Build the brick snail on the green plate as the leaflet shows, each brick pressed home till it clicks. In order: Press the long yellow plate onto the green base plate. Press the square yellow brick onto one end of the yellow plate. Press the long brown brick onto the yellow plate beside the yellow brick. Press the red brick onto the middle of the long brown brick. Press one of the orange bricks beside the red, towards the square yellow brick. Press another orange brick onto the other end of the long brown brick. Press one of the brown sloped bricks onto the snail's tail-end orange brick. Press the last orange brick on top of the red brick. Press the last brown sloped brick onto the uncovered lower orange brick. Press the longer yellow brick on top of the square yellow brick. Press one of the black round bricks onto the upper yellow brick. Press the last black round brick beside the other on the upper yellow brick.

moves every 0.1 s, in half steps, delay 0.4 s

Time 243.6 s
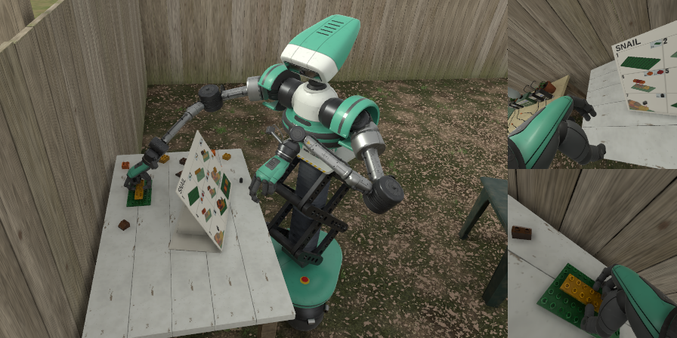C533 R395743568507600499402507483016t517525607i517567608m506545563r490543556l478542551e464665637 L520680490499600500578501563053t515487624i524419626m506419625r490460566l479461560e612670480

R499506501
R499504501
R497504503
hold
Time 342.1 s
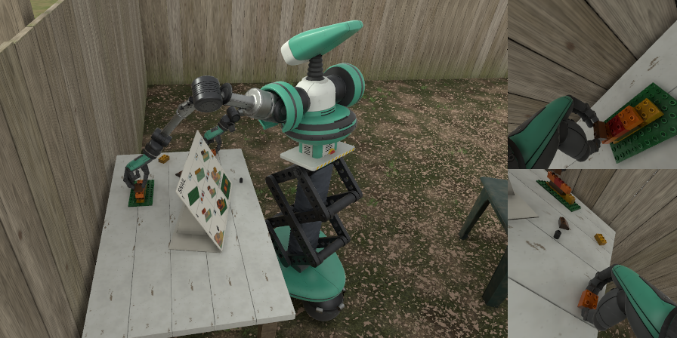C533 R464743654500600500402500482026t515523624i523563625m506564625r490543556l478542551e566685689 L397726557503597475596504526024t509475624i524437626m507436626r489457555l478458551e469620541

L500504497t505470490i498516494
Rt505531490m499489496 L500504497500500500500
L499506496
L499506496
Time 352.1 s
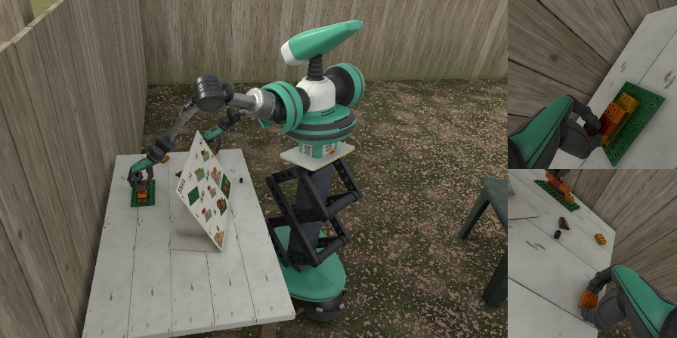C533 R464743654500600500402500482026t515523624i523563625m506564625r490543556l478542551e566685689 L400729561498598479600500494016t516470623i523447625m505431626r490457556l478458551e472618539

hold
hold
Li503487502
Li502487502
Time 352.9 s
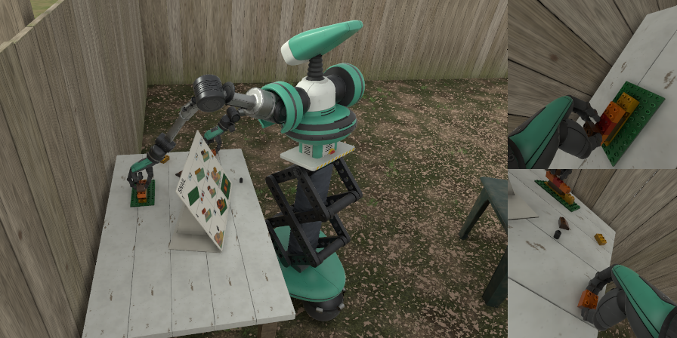C533 R464743654500600500402500482026t515523624i523563625m506564625r490543556l478542551e566685689 L400729561498598479600500494024t516469623i528429627m505430626r490457556l478458551e472618539

Li496489499
Li495491499
hold
hold
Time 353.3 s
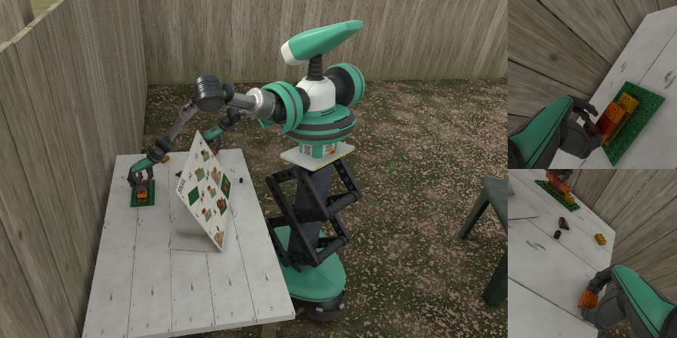C533 R464743654500600500402500482026t515523624i523563625m506564625r490543556l478542551e566685689 L400729560498598479600500494031t516469623i526417627m505430626r490457556l478458551e472618539

hold
hold
hold
L504502501500506503500
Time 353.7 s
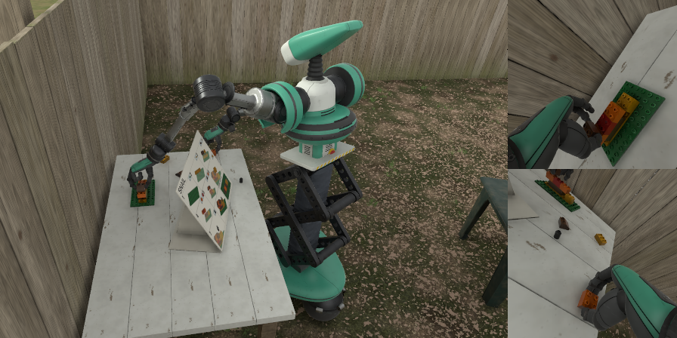C533 R464743654500600500402500482026t515523624i523563625m506564625r490543556l478542551e566685689 L400729560498598479600500494036t516469623i521406626m505431626r490457556l478458551e472618539

L509504503500510506500
L509506503499508504500
hold
L499504499
L497504497
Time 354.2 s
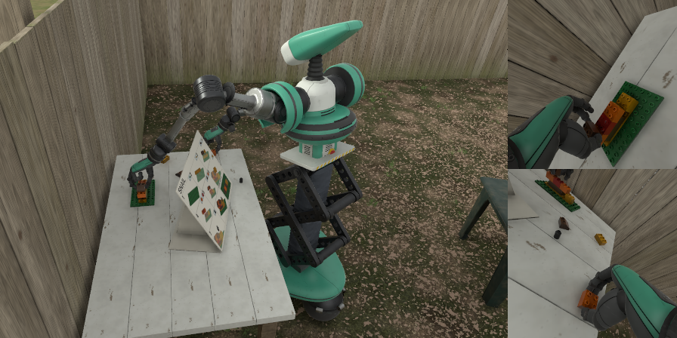C533 R464743654500600500402500482026t515523624i523563625m506564625r490543556l478542551e566685689 L401729561496598479600502491036t516469623i521406626m505431626r490457556l478458551e473618537

L496504496
L496504496
L499504496
L500504497
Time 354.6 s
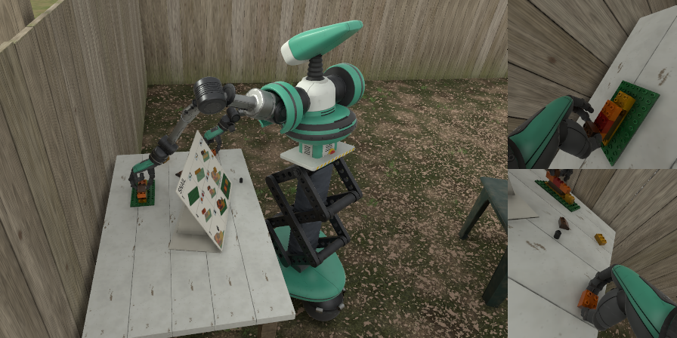C533 R464743654500600500402500482026t515523624i523563625m506564625r490543556l478542551e566685689 L401730561495598478599503489036t516469623i521406626m505431626r490457556l478458551e473619536

hold
hold
hold
hold
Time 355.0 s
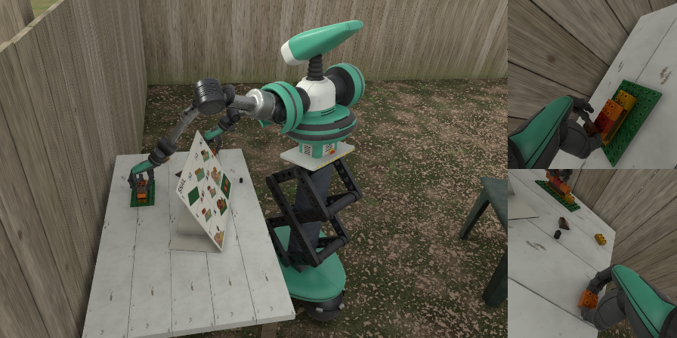C533 R464743654500600500402500482026t515523624i523563625m506564625r490543556l478542551e566685689 L400731560495598479599503489036t516469623i521406626m505431626r490457556l478458551e472620536

hold
L499500499
L500496500501502501500
Rt503531490
L500496503
hold
L499500501
L500502500
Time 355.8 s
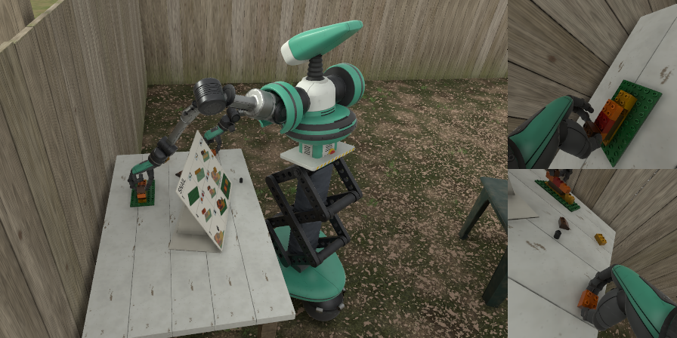C533 R464743654500600500402500482026t515523624i523563625m506564625r490543556l478542551e566685689 L400731560494598479599504488036t516469623i521406626m505431626r490457556l478458551e473619536

L500504500
L500504500
L500506500
hold
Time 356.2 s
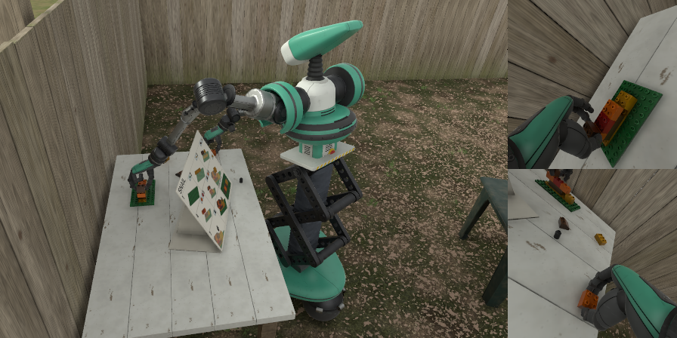C533 R464743654500600500402500482026t515523624i523563625m506564625r490543556l478542551e566685689 L400731560494598479599504488036t516469623i521406626m505431626r490457556l478458551e473620536

hold
hold
hold
hold
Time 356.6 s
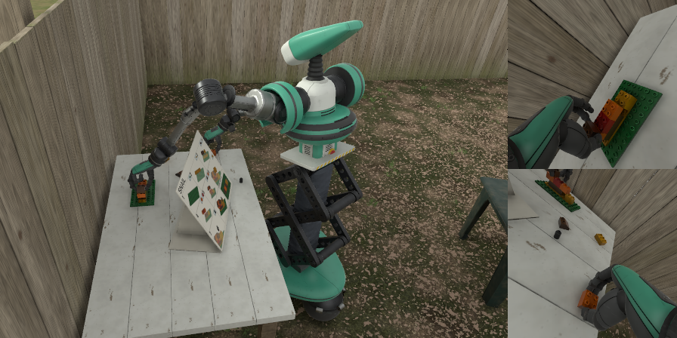C533 R464743654500600500402500482026t515523624i523563625m506564625r490543556l478542551e566685689 L400731560494598479599504488036t516469623i521406626m505431626r490457556l478458551e473620536

L500500500
L500496500
L500496500
L497496500
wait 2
L500502500
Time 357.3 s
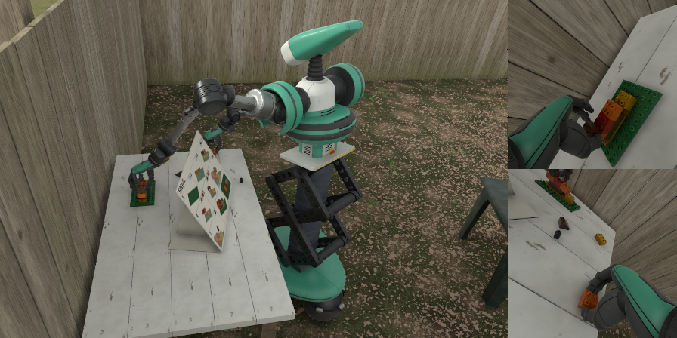C533 R464743654500600500402500482026t515523624i523563625m506564625r490543556l478542551e566685689 L400731560494598479599504488036t516469623i521406626m505431626r490457556l478458551e473620536

L500504500
L500504500
L500506500
hold
hold
